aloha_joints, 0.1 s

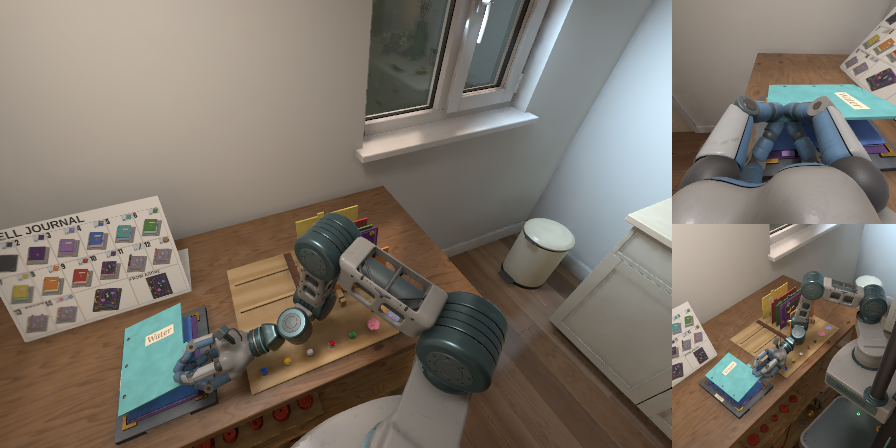R joints 50 -85 70 107 -74 -35 54, 379 362 99, 2 98 -21, 73 -16 -67, 5, tips 0 -12 156, 11 0 156, 0 12 156, -12 0 156. Torso joints 580. Base. Camera 18 136 797, 69 -24 -69, -33 -94 0
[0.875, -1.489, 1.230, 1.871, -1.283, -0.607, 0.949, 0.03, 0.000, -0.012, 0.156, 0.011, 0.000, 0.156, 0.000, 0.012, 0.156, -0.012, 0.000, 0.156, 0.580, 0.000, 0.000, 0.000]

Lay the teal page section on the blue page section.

[0.859, -1.478, 1.245, 1.863, -1.263, -0.611, 0.954, 0.00, -0.001, 0.006, 0.145, -0.022, 0.002, 0.130, -0.002, -0.023, 0.128, 0.020, 0.002, 0.131, 0.580, 0.000, 0.000, 0.000]
